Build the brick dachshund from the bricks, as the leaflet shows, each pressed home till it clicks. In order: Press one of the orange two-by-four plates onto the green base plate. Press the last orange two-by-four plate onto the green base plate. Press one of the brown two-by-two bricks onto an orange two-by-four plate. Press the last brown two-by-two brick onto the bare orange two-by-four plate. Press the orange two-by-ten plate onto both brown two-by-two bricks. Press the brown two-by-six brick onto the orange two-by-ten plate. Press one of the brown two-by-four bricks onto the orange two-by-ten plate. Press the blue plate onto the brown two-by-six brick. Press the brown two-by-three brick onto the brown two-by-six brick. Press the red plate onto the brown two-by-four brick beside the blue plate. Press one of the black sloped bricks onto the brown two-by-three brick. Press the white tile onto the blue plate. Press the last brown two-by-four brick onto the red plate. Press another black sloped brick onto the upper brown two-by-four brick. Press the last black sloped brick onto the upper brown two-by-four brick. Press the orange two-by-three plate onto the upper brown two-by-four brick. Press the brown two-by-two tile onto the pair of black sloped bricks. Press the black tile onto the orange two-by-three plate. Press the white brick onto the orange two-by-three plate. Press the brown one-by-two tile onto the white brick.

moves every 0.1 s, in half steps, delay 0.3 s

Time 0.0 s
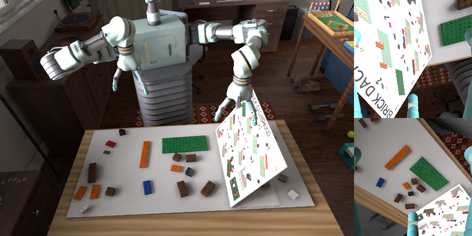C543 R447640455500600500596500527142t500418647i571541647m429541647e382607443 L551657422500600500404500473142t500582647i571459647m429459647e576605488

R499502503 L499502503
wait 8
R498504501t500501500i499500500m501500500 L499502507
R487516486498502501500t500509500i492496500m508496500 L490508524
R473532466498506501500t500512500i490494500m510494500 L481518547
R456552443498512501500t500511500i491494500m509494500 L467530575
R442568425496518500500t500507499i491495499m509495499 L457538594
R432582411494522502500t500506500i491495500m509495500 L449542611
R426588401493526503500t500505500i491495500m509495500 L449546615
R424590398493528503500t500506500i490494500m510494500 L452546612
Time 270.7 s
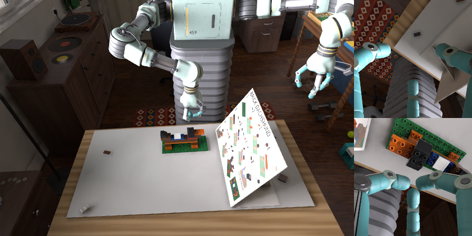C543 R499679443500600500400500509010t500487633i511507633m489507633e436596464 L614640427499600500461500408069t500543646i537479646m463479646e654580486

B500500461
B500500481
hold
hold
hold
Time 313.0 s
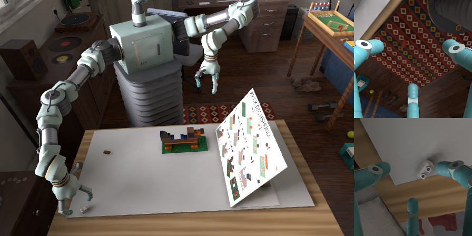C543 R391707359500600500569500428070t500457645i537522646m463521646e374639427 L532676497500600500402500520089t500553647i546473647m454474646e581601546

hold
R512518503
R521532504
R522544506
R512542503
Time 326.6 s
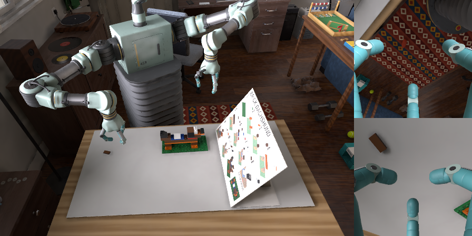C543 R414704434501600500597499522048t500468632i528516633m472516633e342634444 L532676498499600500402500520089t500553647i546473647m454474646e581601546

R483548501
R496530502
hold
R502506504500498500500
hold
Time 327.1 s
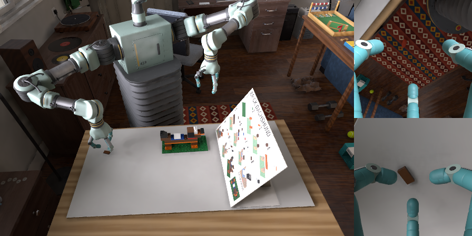C543 R402716433500600500597500524048t500468632i528516633m472516633e337637450 L532676498500600500402500520089t500553647i546473647m454474646e581601546

hold
hold
R501514502
R503528503
R502538504
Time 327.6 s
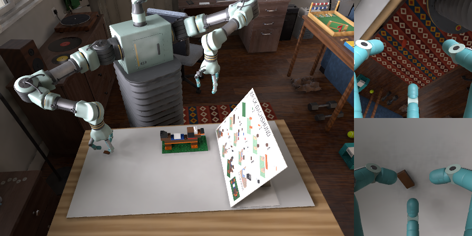C543 R402716433500600500597500525048t500468632i528516633m472516633e337637450 L532676498500600500402500520089t500553647i546473647m454474646e581601546

R502536504
R501528502
R501520502
R501512502
hold
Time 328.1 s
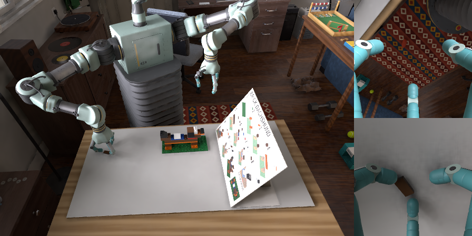C543 R402723433500600500597500524048t500468632i528516633m472516633e338639448 L532676498500600500402500520089t500553647i546473647m454474646e581601546

hold
Rm500501501
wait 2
Rt500507501i492496501m507497501
Rt500511501i489494501m510495501
hold
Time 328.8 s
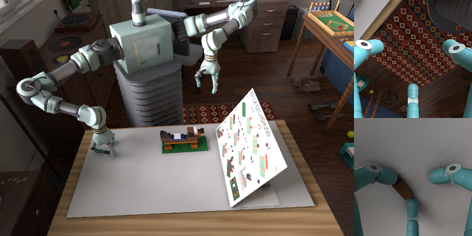C543 R402723433500600500597500524047t500468632i528516632m472515632e338640448 L533676498500600500402500520089t500553647i546473647m454474646e581601546

Rt500499500i496498500m499500500
Rt500500499i500500499m502498499
Rt500502497i498499497m505496497
Rt500504498i496498497m507495497
hold
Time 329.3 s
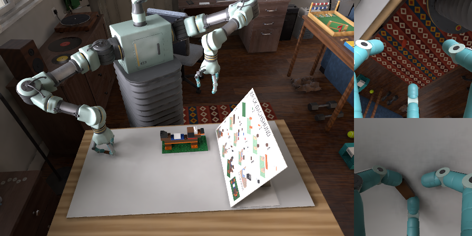C543 R403723433500600500597500524032t500475632i518510632m477513632e339640448 L532676498500600500402500520089t500553647i546473647m454474646e581601546

Rt500505499
hold
hold
R500498504
R500488504
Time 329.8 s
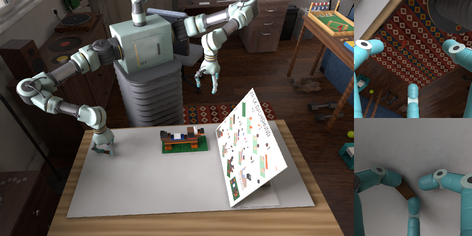C543 R402723433500600499597500524029t500475632i514508629m479514632e339640448 L532676498500600500402500520089t500553647i546473647m454474646e581601546

R502466504500498500500
R508446503500494500500
R535426505500480500500t500505497m504493497
R567418509500464500500e547474458
R608424509500446500500e589472428
R637436511500434500500e625470410
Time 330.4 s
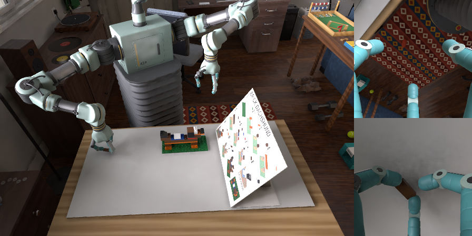C543 R404716433500600500596500527029t500475633i514508629m480514632e338638449 L532676498500600500402500520089t500553647i546473647m454474646e581601546

R655450512500426500500e649472404
R660456515500420500500e662470416
R660458515500414500500m504492497e668466431
R660458515500410500500e670456445
R659460515500410500500
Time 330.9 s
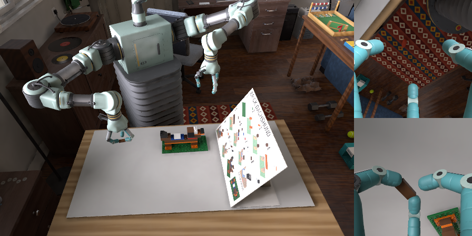C543 R434701435500600500570500572029t500475633i514508629m480514632e361632432 L533676497500600500402500520089t500553647i546473647m454474646e581601546

R659458515502410499500
R659460515501410497500
R660460513501410497500
R660460513499414498500
R658460514499420498500
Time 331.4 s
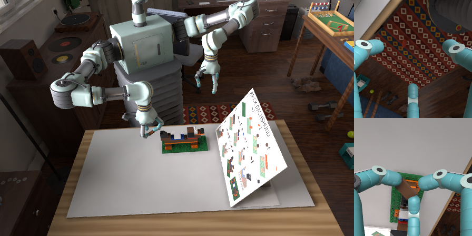C543 R467692437499600500512500599029t500475633i514508629m479514633e396624423 L533676498500600500402500520089t500553647i546473647m454474646e581601546

R650468515499428498500
R635478512499438498500
R611502510499452498500m504491496
R584522508499464498500
R548538506499476498500
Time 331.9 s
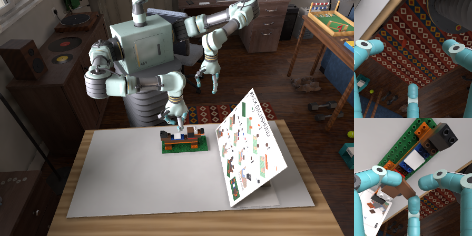C543 R499685438499600500459500591029t500475633i514508629m479514633e428617427 L533676498499600500402500520089t500553647i546473647m454474646e581601546

R522540501
R503530501499494498500
R498518501
hold
hold
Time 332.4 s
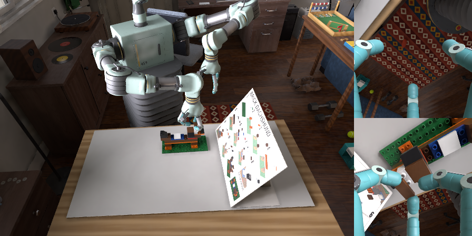C543 R508691439500600500447500585029t500474633i514508629m478513633e439620431 L533676498499600500402499520089t500553647i546473647m454474646e581601546

hold
R496504500500502500500
R496508500498504501500
R496512500
R496512502
R497510503
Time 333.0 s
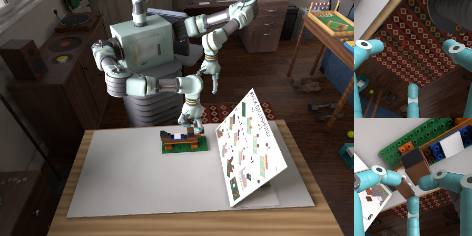C543 R508692439500600500447500585029t500474633i514508629m478513633e439621431 L533676498499600500402499520089t500553647i546473647m454474646e581601546

R497508503
R497508503
R496508502
R496506500
R495504498
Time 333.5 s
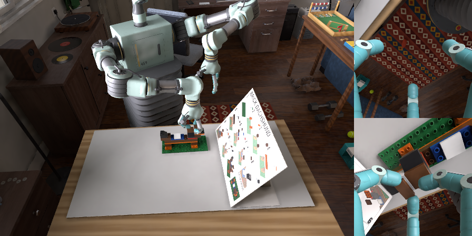C543 R508694439500600499448501585029t500474633i514508629m478513633e440622431 L533676498499600500402499520089t500553647i546473647m454474646e581601546

hold
R497504499
hold
R498504501
hold
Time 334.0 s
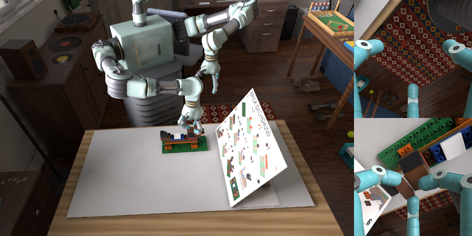C543 R508695439500600499448501585029t500474633i514508629m478513633e439623431 L533676498499600500402499520089t500553647i546473647m454474646e581601546

hold
Rt500503499m502496498
R498502501t500500501m501500500
Rt500498500i501501500m499501500
R496500502t500497500i503502500m497501500
R496496502t500495500i504502500m496502500
R496490502t500494500i510505501m494503502
R498486501502500499500t500496499i509505502m496502500
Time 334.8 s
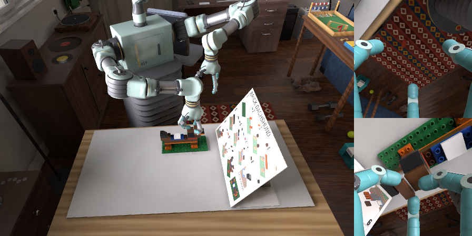C543 R508695439500600499448501585034t500472633i516510629m476514633e440623431 L533676498499600500402499520089t500553647i546473647m454474646e581601546

R496486502t500499500i508505503
R496490502m500500499
hold
hold
hold
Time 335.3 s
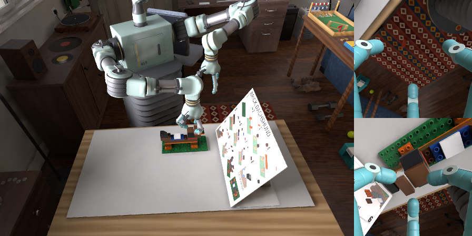C543 R508693439500600500448500585047t500468633i526515632m472516633e439621431 L533676498499600500402499520089t500553647i546473647m454474646e581601546

R508502503500516500500t500504500i497498500m504498500
R518502506500530500500t500512500i490494500m510494500
R525502507500542500500i490494500m510494500
R525502507499542498500t500512500i490494500m511494500
R516502506499530498500t500500499i498499499m502499499
Rt500504496i493496495m507495495
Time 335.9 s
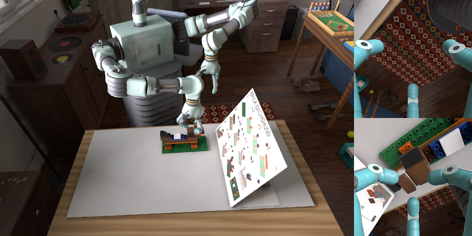C543 R511692439500600500459500591030t500478633i520511633m480512633e442622432 L533676498499600500402499520089t500553647i546473647m454474646e581601546

R499502503500506500500t500502500i496498500m504497500
Rm503498501
R496504502t500502502i499499502m502499502
R496508502t500501499i499499499m502499499
R498512501t500507496i491495494m509495494
